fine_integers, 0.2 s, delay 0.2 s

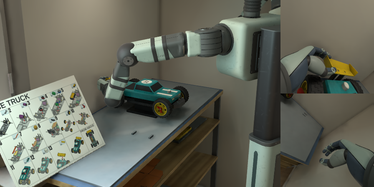R 444 -258 211, 0 0 -100, 99 17 0, 17, tips 12 25 104, 20 54 106, 5 54 105, -8 34 56. L 583 337 151, 54 -83 -10, -84 -54 -4, 28, tips 12 -16 104, 20 -58 105, 5 -56 105, -8 -35 49. Base. Camera -1040 1280 772, 77 -53 -35, -57 -82 -1
44414,-25836,21123,-20214,-24030,9,1688,1248,2463,10437,2013,5434,10582,541,5388,10505,-837,3408,5560,58306,33748,15117,17041,-9667,15735,2795,1240,-1624,10426,2030,-5793,10482,481,-5565,10493,-841,-3496,4880,0,0,0

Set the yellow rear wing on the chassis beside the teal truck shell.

44403,-25842,21126,-20212,-24026,-3,1744,1197,2476,10479,2023,5461,10532,535,5458,10535,-837,3419,5537,58204,33735,14941,17001,-9637,15684,1282,1285,-2215,10380,1964,-5399,10402,496,-5346,10388,-843,-3493,4889,-9,21,2
